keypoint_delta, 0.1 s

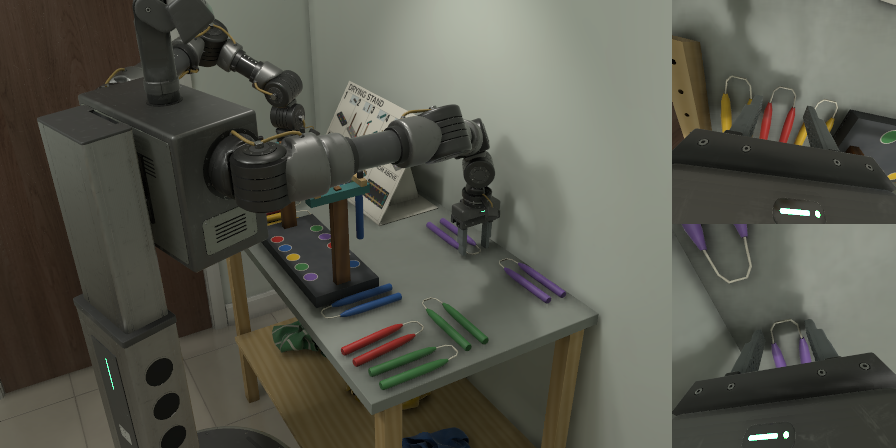R 299 882 1464, 0 100 0, -89 0 -45, 57. L -157 844 1764, 0 100 0, 45 0 -90, 58. Base. Camera 904, -2 48 88, 100 4 0

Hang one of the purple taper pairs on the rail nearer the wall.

R499507500500500501500501501 L500500500
